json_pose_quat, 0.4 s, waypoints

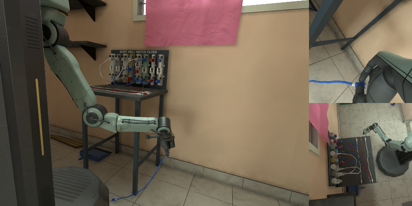R 355 -528 392, 6 -22 -97, 99 13 4, 1, tips 23 41 129, 25 68 131, 8 53 79, -13 50 71. Base. Camera -565 -648 887, 95 23 -20, 24 -97 5
{"arm": {"position": [0.355, -0.528, 0.392], "rotation": [0.097, 0.655, 0.746, -0.062], "gripper": 0.001, "thumb": [0.023, 0.041, 0.129], "index": [0.025, 0.068, 0.131], "middle": [0.008, 0.053, 0.079], "ring": [-0.013, 0.050, 0.071]}, "base": [0.000, 0.000, 0.000]}

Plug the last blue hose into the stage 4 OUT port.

{"arm": {"position": [0.355, -0.528, 0.486], "gripper": 0.000, "thumb": [0.023, 0.044, 0.128], "index": [0.025, 0.065, 0.129], "middle": [0.008, 0.054, 0.079], "ring": [-0.013, 0.050, 0.070]}}
